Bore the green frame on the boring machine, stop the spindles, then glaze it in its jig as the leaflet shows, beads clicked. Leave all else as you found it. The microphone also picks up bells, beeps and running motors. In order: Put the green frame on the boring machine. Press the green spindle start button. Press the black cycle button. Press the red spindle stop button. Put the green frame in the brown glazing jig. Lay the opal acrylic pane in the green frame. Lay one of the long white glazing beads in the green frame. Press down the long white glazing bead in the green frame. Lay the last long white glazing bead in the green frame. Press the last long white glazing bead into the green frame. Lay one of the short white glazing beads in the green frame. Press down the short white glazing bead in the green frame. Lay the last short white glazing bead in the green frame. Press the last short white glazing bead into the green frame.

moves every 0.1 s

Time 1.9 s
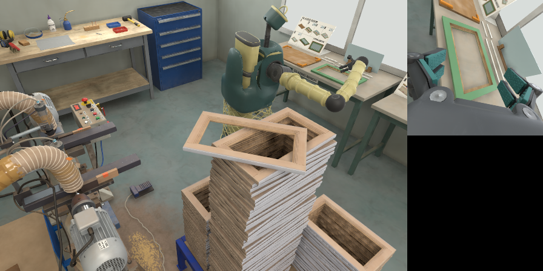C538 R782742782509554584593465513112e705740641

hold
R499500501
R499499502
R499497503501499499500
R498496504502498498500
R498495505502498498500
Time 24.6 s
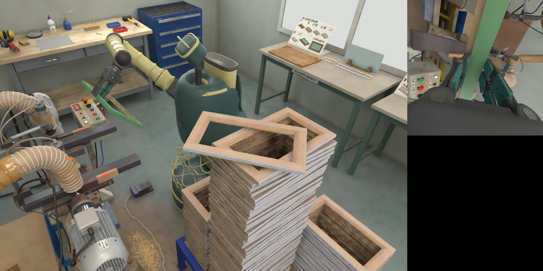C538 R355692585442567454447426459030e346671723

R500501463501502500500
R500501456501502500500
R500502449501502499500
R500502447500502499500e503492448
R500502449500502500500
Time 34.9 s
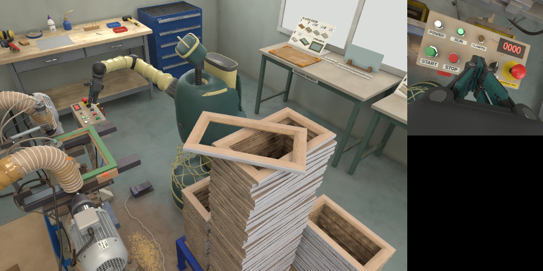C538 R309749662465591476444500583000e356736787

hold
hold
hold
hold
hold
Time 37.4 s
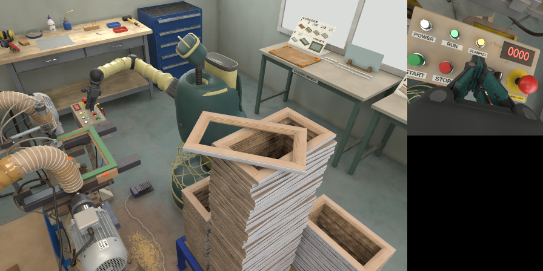C538 R303759658465591477444499583000e354735785

R501495499
R506483497
R520477489
R532478481
R532484479
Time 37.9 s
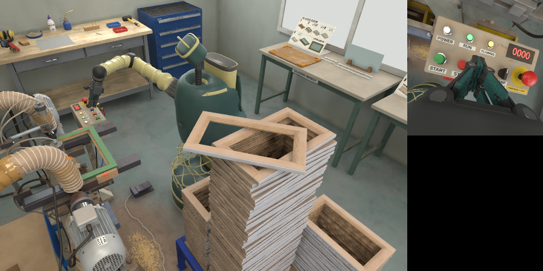C538 R313750653465591476444499583000e352730782

R524491484
R513496492
hold
hold
hold
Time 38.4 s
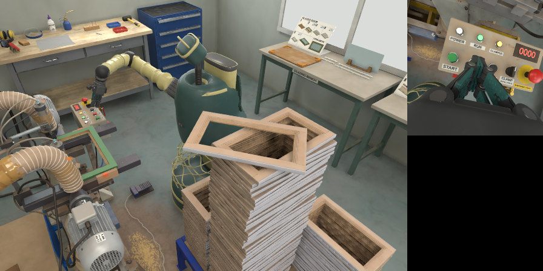C538 R317749650465591477444500583000e351726780

hold
hold
R501500499
hold
hold
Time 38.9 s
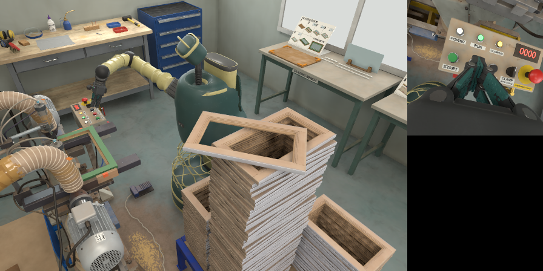C538 R317749650465591477444500583000e351726780

hold
hold
hold
hold
hold
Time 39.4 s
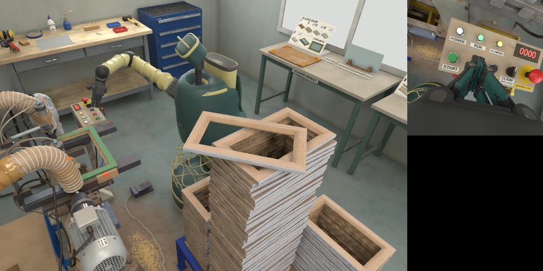C538 R317749650465591477444500583000e351726780

hold
hold
hold
hold
hold
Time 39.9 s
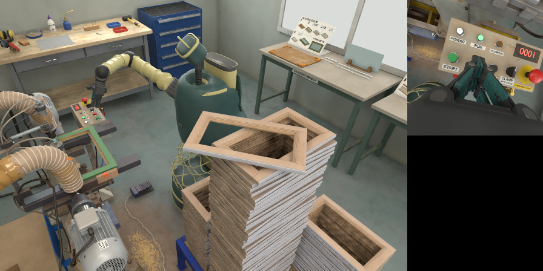C538 R317749650465591477444500583000e351726780

hold
hold
hold
hold
R495506496
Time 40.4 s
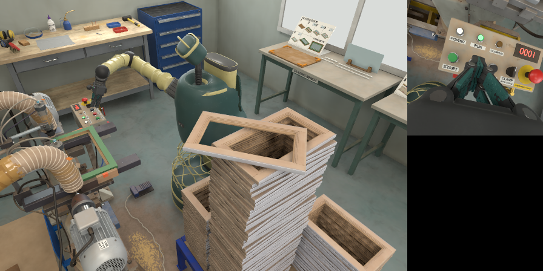C538 R317749650465591477444500583000e351726780

R490512492
R489515492
R491514494
R494513496
R497513497
